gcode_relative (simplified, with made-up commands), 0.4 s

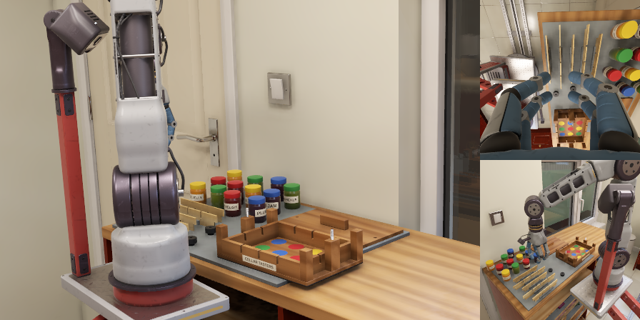R 492 338 230, 0 0 -100, 99 10 0, 27, tips 18 -22 147, 18 21 147, -18 21 147, -18 -21 147. Base. Camera -418 -1314 601, 56 80 -22, 81 -58 -5

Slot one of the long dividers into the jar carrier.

G91 G1 X0.9 Y0.0 Z-9.6 A0.0 B0.0 C0.0 S27.1
